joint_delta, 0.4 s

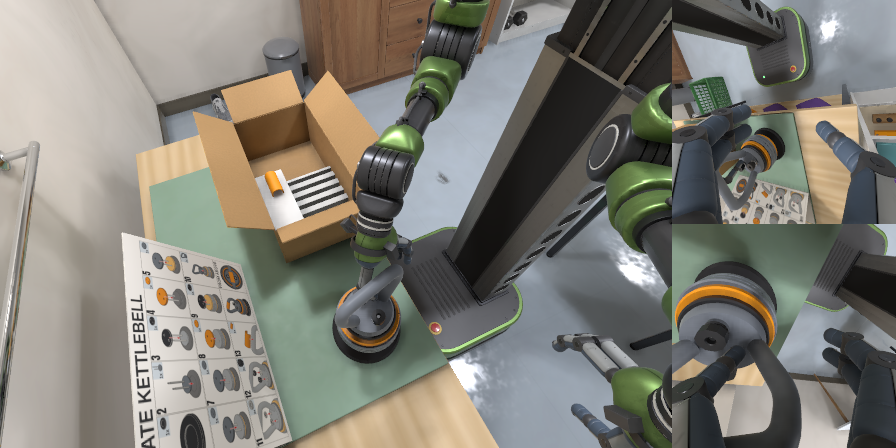R joints -40 1 91 5 -56 -161, 397 107 165, -21 20 -96, -89 -44 10, 84, tips 0 -52 145, 12 50 146, -12 50 146. L joints 46 -14 125 -6 -97 -157, 264 391 263, -15 -40 -90, 30 85 -43, 70, tips 0 44 145, 12 -43 147, -12 -43 147. Torso joints 780. Base. Camera 575 333 776, -18 -52 -83, -92 40 -5

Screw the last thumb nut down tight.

R511506490517506487501t500500500i500500500m500500500 L500500500500500500501t500500500i500500500m500500500
